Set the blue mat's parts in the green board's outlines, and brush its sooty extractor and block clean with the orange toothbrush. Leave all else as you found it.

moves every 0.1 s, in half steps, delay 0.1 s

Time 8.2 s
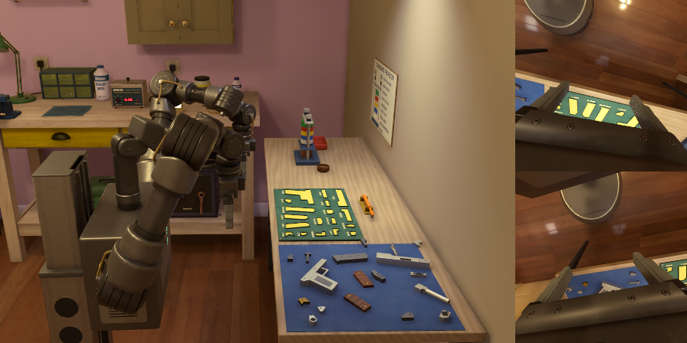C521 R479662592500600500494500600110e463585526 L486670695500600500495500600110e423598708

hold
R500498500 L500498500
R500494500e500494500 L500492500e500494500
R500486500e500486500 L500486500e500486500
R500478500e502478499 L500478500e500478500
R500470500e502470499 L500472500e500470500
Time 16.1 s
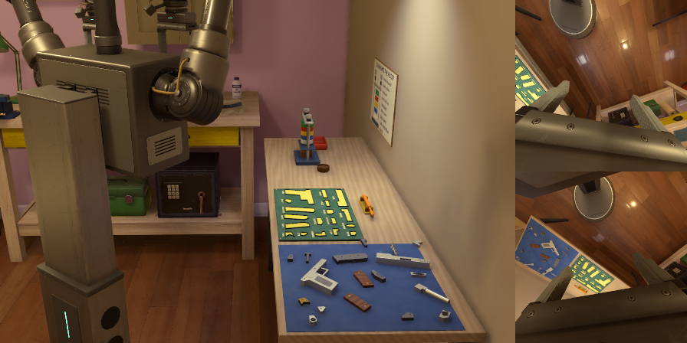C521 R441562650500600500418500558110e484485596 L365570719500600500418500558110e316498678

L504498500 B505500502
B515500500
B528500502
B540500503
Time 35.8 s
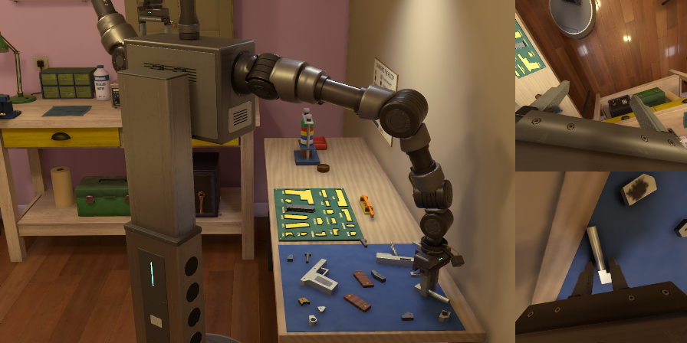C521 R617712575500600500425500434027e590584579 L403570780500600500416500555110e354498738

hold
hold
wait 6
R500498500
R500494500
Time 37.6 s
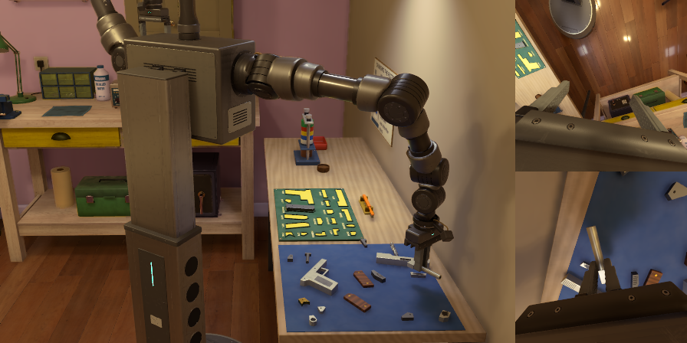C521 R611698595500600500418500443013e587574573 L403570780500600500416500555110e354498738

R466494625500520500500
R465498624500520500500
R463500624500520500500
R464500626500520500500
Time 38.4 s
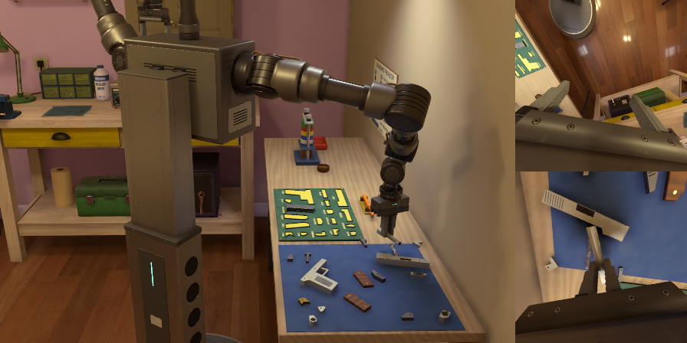C521 R598698642500600500406500466013e596585594 L403570780500600500416500555110e354497738

R463500624501518502500
R464500622500520500500
R467498623500520500500
R465498624500520500500e506528614
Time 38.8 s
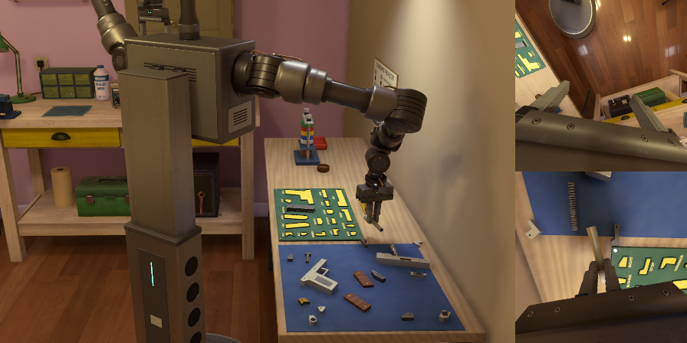C521 R591698665500600500402500479013e599592613 L403570780500600500416500555110e354497738

R466500625500520500500e500526618
R465504624500520500500e493522619
R466510621500518500500e484528616
R467516617500518500500
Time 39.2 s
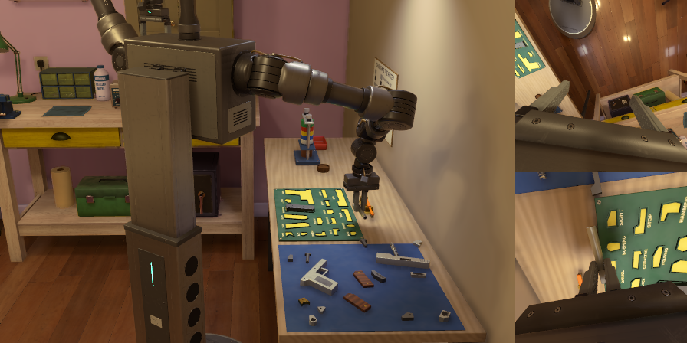C521 R585698685500600500401500490013e598597635 L403570780500600500416500555110e354497738

R471528595500516500500
R476538576500512500500
R487542544
R494536522502504499500
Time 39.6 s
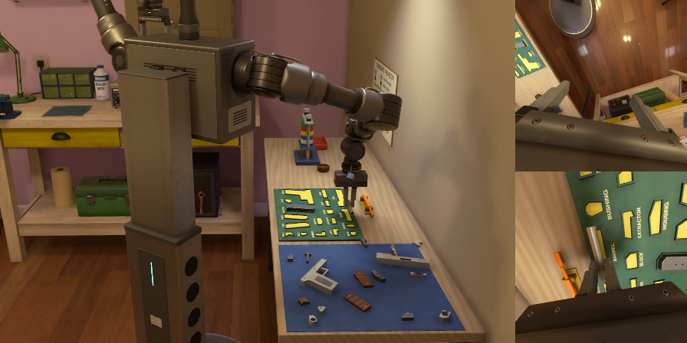C521 R580706701499600499400499498013e592603651 L403570780500600500416500555110e354497738

R500524504
R500510500
R502502499
hold
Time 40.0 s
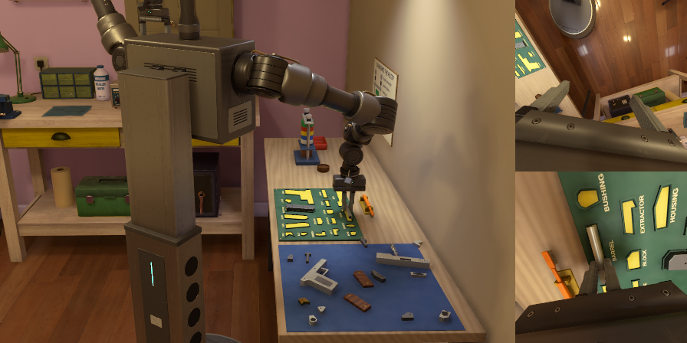C521 R580708701500600500400500499013e591605651 L403570780500600500416500555110e354497738

hold
R499502498
R499506498
R499508498
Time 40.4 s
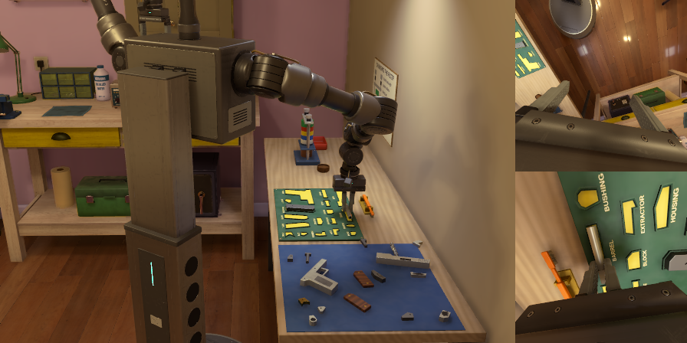C521 R580709701500600500400500499013e591606651 L403570780500600500416500555110e354497738

R498510501
R498508501
hold
R500502500500498500500
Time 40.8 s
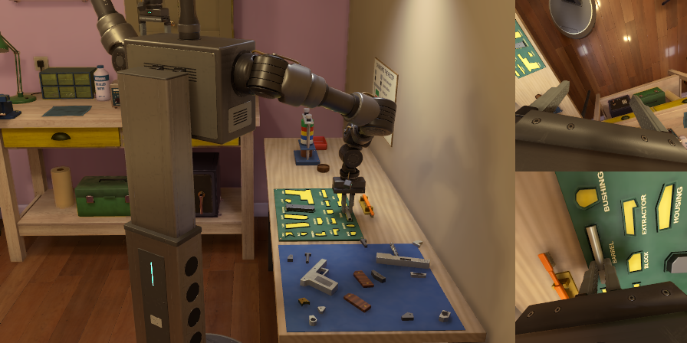C521 R580710701500600500400500499013e590607651 L403570780500600500416500555110e354497738

hold
hold
R500500500
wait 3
R500500500500500500512
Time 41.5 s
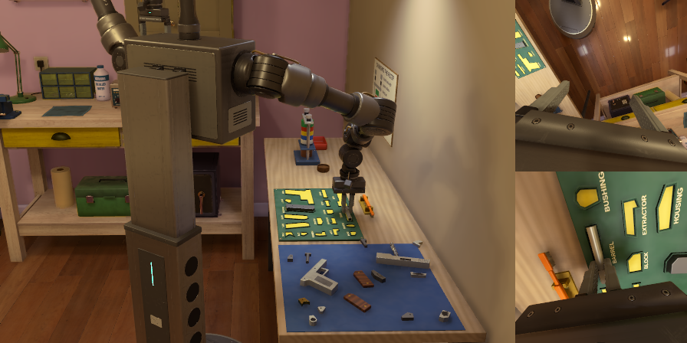C521 R580710701500600500400500498013e590607652 L403570780500600500416500555110e354498738

hold
hold
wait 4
R500492500
R501480497
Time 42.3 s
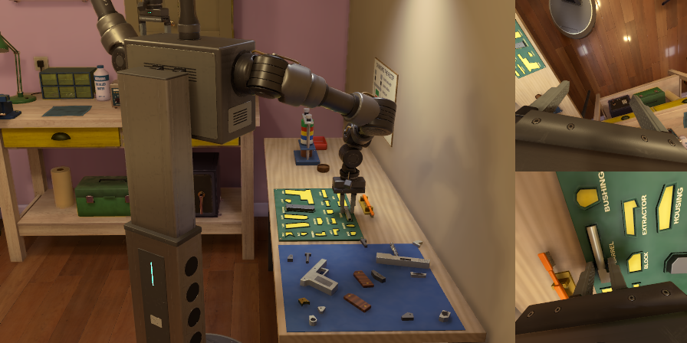C521 R580710701500600500400500498025e591606651 L403570780500600500416500555110e354497738

R507460484
R514448464
R526446436500502500500
R537458408
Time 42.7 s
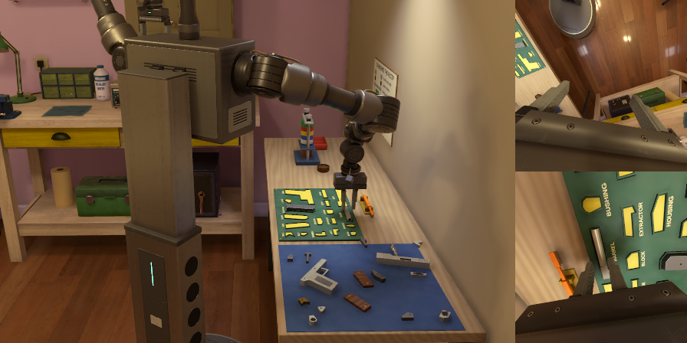C521 R582702698500600500400500498025e595601644 L403570780500600500416500555110e354497738

R544474388
R547486380
R546494378498502501500
R547498380e506466395
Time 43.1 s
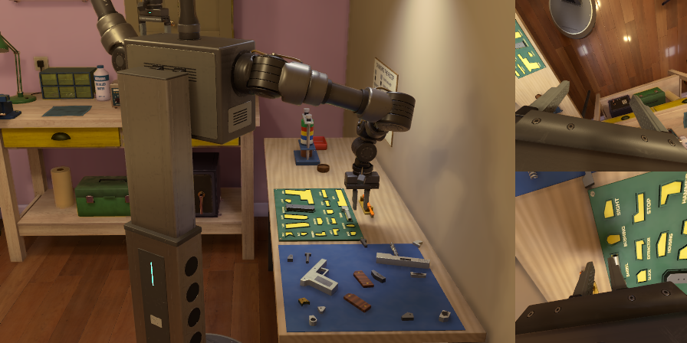C521 R590698677500600500400500499025e599596623 L403570780500600500416500555110e354497738

R545500381
R545502381500502500500
R545506381
R545510385
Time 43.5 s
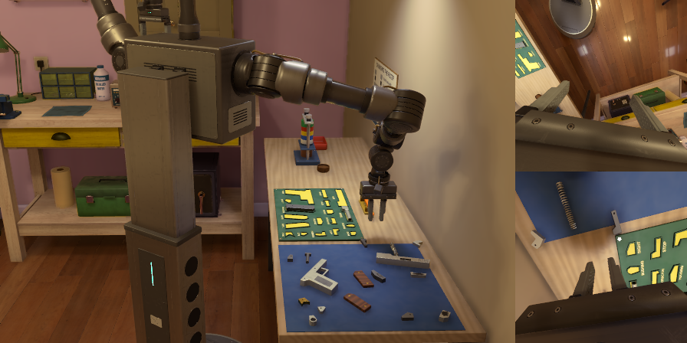C521 R599698654500600500400500500025e598590604 L403570780500600500416500555110e354497738

R540520400
R532530418
R520536447
R510536472500502500500
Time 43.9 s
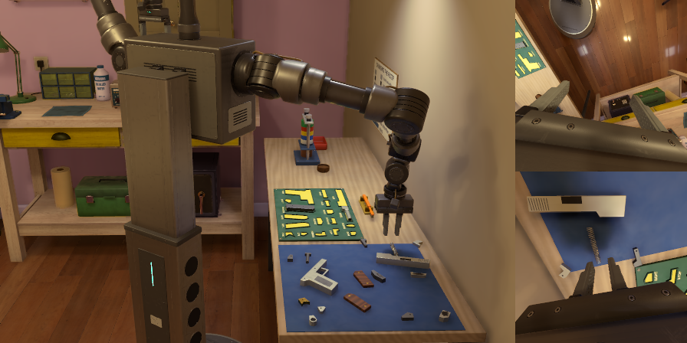C521 R606702636500600500400500501025e596588595 L403570780500600500416500555110e354497738

R503526490
R501514497
hold
hold
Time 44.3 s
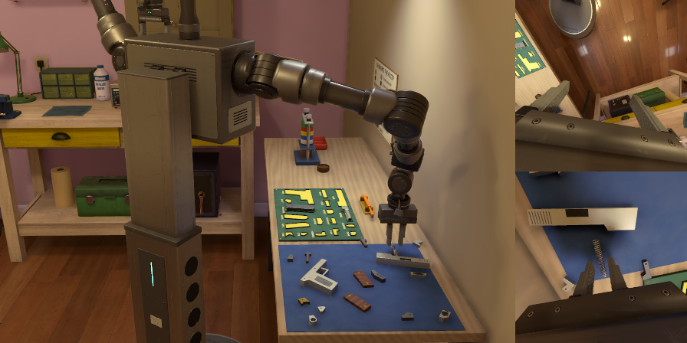C521 R607707634500600500400500501025e596590596 L403570780500600500416500555110e354497738

hold
R500506500
R500514500
R500522500
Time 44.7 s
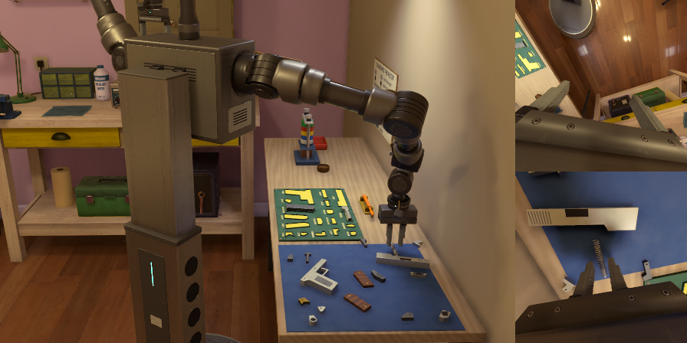C521 R607708634500600500400500501025e596590596 L403570780500600500416500555110e354497738

R500524500
R502520499
R499514498
R500506500
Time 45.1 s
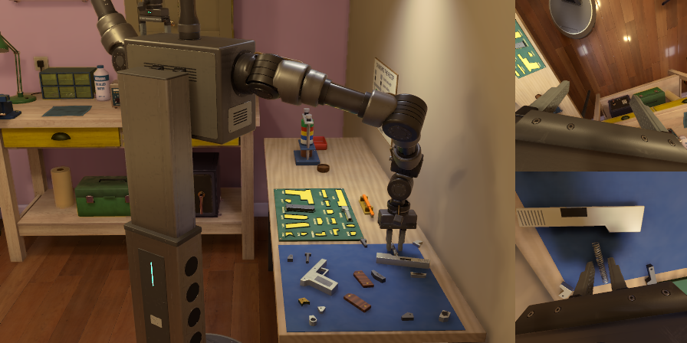C521 R607711634500600500400500501025e596593598 L403570780500600500416500555110e354497738

hold
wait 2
R500498500500500500482
hold
hold
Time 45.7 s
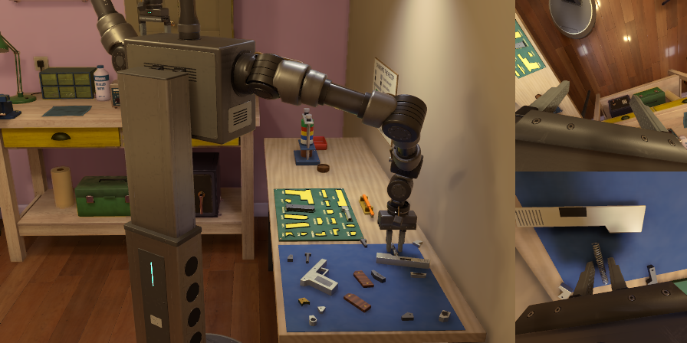C521 R607712634500600500400500501019e596593598 L403570780500600500416500555110e354497738

R500500500
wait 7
R500498500
R500492500
R500480500
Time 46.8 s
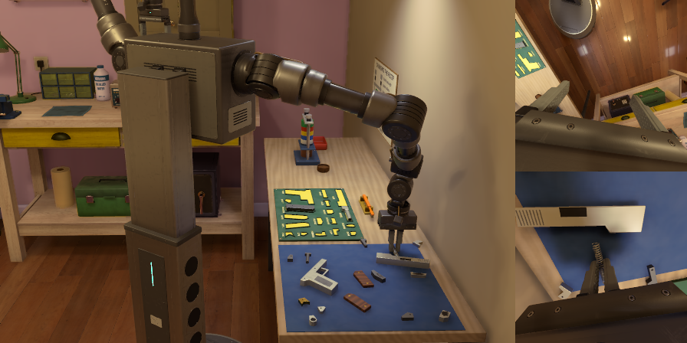C521 R607711634500600500400500501010e596593598 L403570780500600500416500555110e354497738

R496464510
R489448526
R480442553
R470448581e512492536
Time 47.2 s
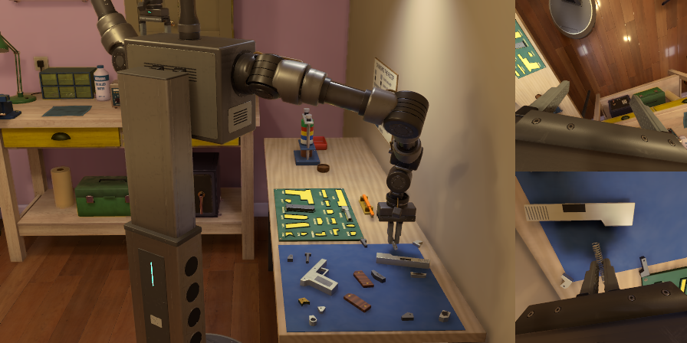C521 R606703638500600500400500502010e596589596 L403570780500600500416500555110e354497738

R461462608500498500500e517504564
R458478618
R456490623
R455498621
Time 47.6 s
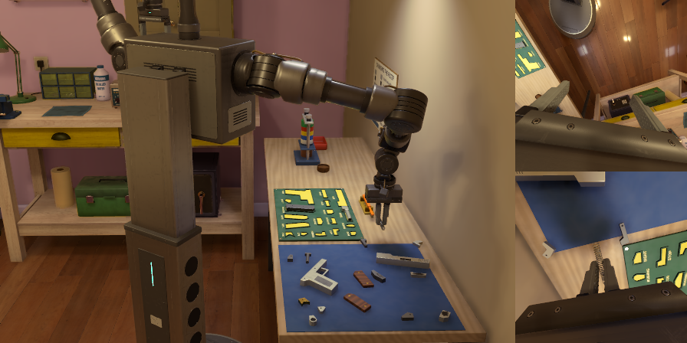C521 R598697659500600500400500501010e599591610 L403570780500600500416500555110e354497738

R454500624
R455500619
R454500622500498500500e492522615
R454500622e486518615
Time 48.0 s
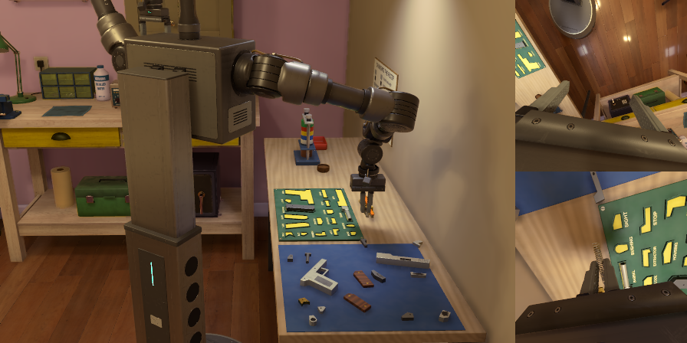C521 R589698682500600500400500501010e598597630 L403570780500600500416500555110e354497738

R454500624e478516618
R455500621e470516615
R455500621e462514616
R455498621
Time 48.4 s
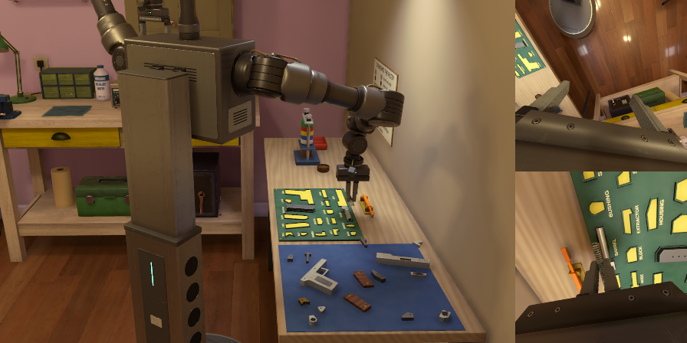C521 R580698705500600500400500500010e593600653 L403570780500600500416500555110e354497738

R454498622
R455502621500498500500
R455506621
R456512616
